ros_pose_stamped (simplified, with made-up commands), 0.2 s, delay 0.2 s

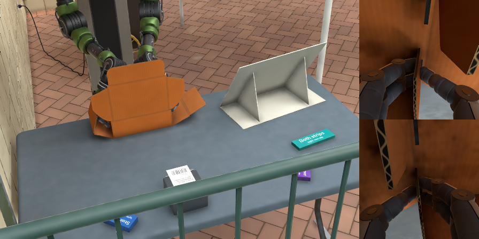R 593 -112 777, 26 5 -96, -1 100 5, 0, tips 0 -9 146, 12 7 147, -12 7 147. L 598 129 772, 26 -5 -96, 2 100 -5, 0, tips 0 6 143, 12 -8 146, -12 -6 145. Base. Camera 2211 -247 1876, -80 21 -57, 29 96 -5
right_pose: {position: {x: 0.5927, y: -0.1124, z: 0.7768}, orientation: {x: -0.002, y: 0.991, z: 0.026, w: 0.130}}
right_gripper: {position: 0.0000}
right_thumb: {thumb_x: 0.0000, thumb_y: -0.0094, thumb_z: 0.1461}
right_index: {index_x: 0.0115, index_y: 0.0072, index_z: 0.1474}
right_middle: {middle_x: -0.0115, middle_y: 0.0074, middle_z: 0.1474}
left_pose: {position: {x: 0.5983, y: 0.1288, z: 0.7717}, orientation: {x: 0.005, y: 0.991, z: -0.026, w: 0.132}}
left_gripper: {position: 0.0000}
left_thumb: {thumb_x: 0.0000, thumb_y: 0.0064, thumb_z: 0.1432}
left_index: {index_x: 0.0115, index_y: -0.0080, index_z: 0.1459}
left_middle: {middle_x: -0.0115, middle_y: -0.0058, middle_z: 0.1454}
base: {forward: 0.0000, left: 0.0000, turn_left: 0.000}

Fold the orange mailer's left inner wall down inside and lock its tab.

right_pose: {position: {x: 0.5937, y: -0.1131, z: 0.7736}, orientation: {x: -0.002, y: 0.991, z: 0.026, w: 0.130}}
right_thumb: {thumb_x: 0.0000, thumb_y: 0.0222, thumb_z: 0.1259}
right_index: {index_x: 0.0115, index_y: -0.0194, index_z: 0.1330}
right_middle: {middle_x: -0.0115, middle_y: -0.0149, middle_z: 0.1342}
left_pose: {position: {x: 0.5954, y: 0.1296, z: 0.7633}, orientation: {x: 0.006, y: 0.992, z: -0.025, w: 0.123}}
left_thumb: {thumb_x: 0.0000, thumb_y: 0.0054, thumb_z: 0.1432}
left_index: {index_x: 0.0115, index_y: -0.0070, index_z: 0.1459}
left_middle: {middle_x: -0.0115, middle_y: -0.0048, middle_z: 0.1454}
base: {forward: 0.0000, left: -0.0001, turn_left: 0.000}
